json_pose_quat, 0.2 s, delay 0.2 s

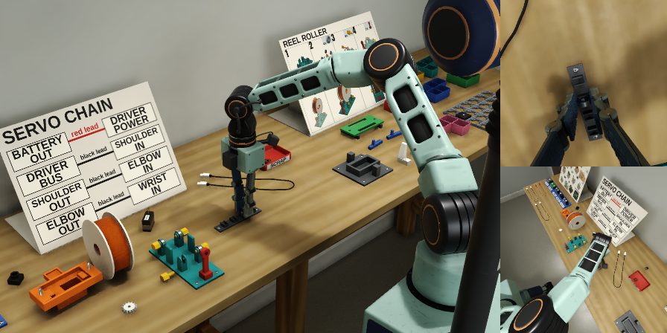R 597 -28 33, -2 0 -100, -100 6 2, 20. Camera -405 972 995, 60 -61 -51, -71 -70 0
{"arm": {"position": [0.597, -0.028, 0.033], "rotation": [0.008, 0.684, -0.729, -0.007], "gripper": 0.020}}

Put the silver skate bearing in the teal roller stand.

{"arm": {"position": [0.598, -0.027, 0.058], "rotation": [0.008, 0.684, -0.729, -0.006], "gripper": 0.011}}
